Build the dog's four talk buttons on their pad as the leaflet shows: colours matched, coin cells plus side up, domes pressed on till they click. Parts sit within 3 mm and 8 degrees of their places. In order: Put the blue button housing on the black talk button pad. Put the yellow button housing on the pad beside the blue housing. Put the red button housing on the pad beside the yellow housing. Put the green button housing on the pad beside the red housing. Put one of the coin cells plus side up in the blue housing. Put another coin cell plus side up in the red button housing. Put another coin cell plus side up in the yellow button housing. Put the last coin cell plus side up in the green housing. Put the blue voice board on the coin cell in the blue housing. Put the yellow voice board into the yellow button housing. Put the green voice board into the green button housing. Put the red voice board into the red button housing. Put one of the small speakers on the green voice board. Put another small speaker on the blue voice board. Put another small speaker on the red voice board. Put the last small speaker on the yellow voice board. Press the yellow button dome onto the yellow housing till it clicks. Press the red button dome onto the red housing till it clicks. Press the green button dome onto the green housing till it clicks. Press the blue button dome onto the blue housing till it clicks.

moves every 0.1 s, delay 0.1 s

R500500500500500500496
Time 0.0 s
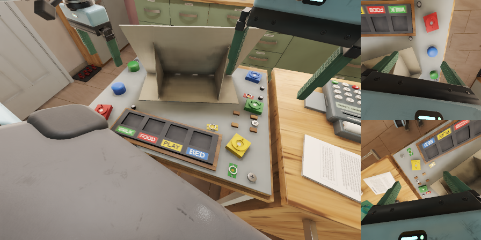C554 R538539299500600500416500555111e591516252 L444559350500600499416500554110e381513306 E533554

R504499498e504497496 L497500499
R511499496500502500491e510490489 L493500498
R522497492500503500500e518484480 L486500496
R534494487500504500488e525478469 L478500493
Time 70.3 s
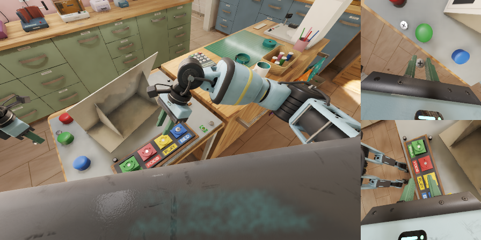C554 R487604315459587473445500583034e584570314 L364620312500600500590500456022e360560235 E491554

R531517519505499493500 L524467506504501498500
R538521524506498492500 L530461507504501497500
R541523526506498491503 L532458507504501497500
R542524527506498491500 L532458507504501498500
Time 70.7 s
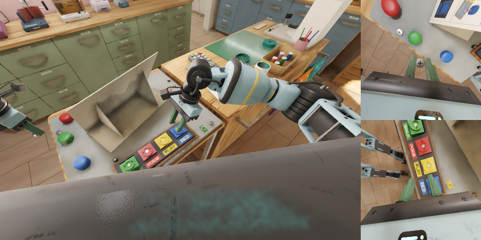C554 R501612324470593479442500582039e592569312 L375605315503600507589500455022e360557236 E491554

R543523527507498490500 L532457507505501498500
R543523527507498490500 L534458506505501497500
R542523527507498491500 L536460505504501497500
R542523526507498491500 L539463504504501497500
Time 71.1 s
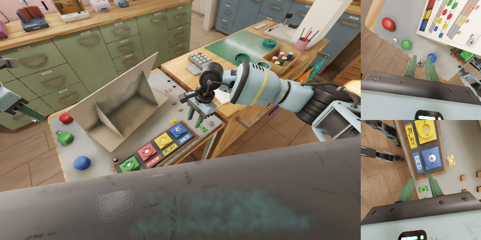C554 R520623336484598488440500580039e600568309 L390586318507599514589501454022e361554242 E491554

R541522525507498491500 L542466502504501497500
R536519522506498492500 L545471497504501497500
R529515519505499494500 L548479494504501497500
R520510513504499496500 L550490491505501497500e507498516
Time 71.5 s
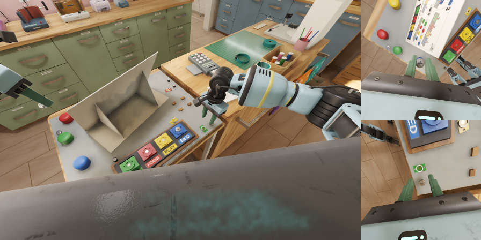C554 R537632346496600497438500578039e604568307 L409572318510597520588500453022e364553251 E491554

R512506508503499497500 L551500489505501497500
R505503504 L549513488504501497500
L545524490504501497500
R500500500 L540532493504501497500
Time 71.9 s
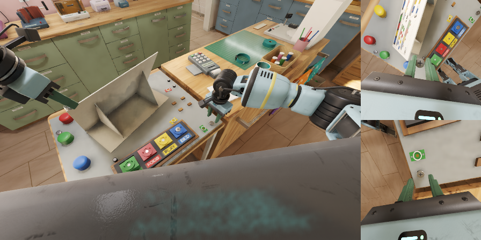C554 R542634350500600500437500577039e605568306 L431574313514595527588501452022e368556257 E491554

L537538495504501497500
L533542496505501497500
L529544497505501497500
L527545498505501497500
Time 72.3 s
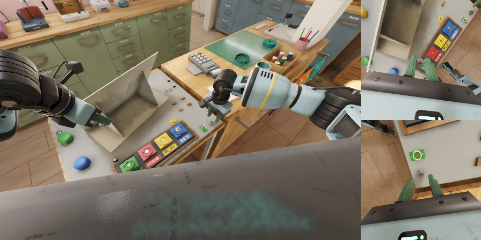C554 R542634349500600500437500578039e605568306 L447592311519592533587500451022e372567259 E491554

L526546498505501497500
L526546498505501497500
L526546499504501497500
L523544499504501498500e513526495
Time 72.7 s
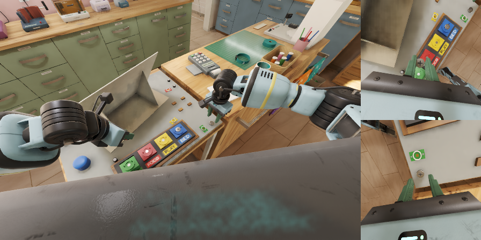C554 R542634349500600500437500578039e605568306 L459612310523589539586500449022e378581258 E491554

L520540499504500498500e511522494
L514531499
L507523499
L503514500
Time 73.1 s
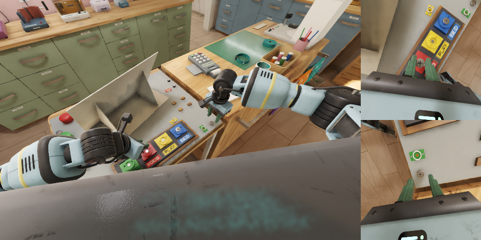C554 R542634350500600500437500578039e605568306 L466628309526587543586500449022e382589256 E491554

L501506500
hold
L499501500
hold
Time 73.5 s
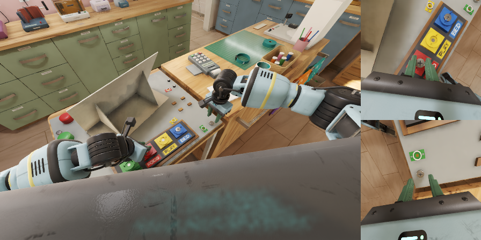C554 R542634350500600500437500578039e605568306 L467631309526587543586500449022e382590256 E491554

hold
hold
L500503500
L500507500
L500510500
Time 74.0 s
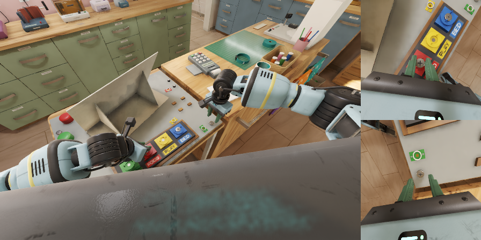C554 R542634350500600500437500578039e605568306 L467632309525587543586500449022e382591255 E491554

L500510500
L500508500
L500506500
L500504500
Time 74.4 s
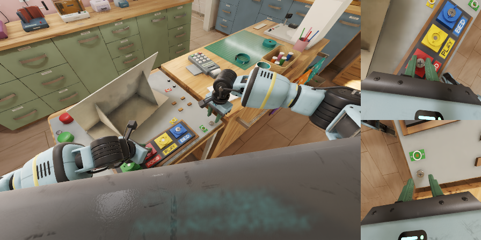C554 R542634350500600500437500578039e605568306 L467636309525587543586500449022e383592254 E491554

hold
hold
R500506500
R501511500
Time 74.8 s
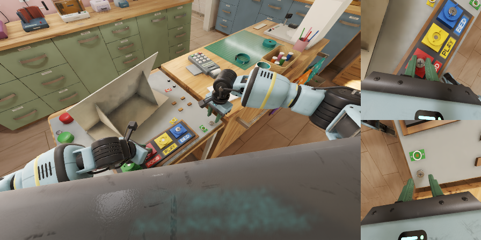C554 R542635350500600500437500578039e605568306 L467636309526587543586500449022e383592254 E491554

R501516499
R500518499
R500516500
R500511501
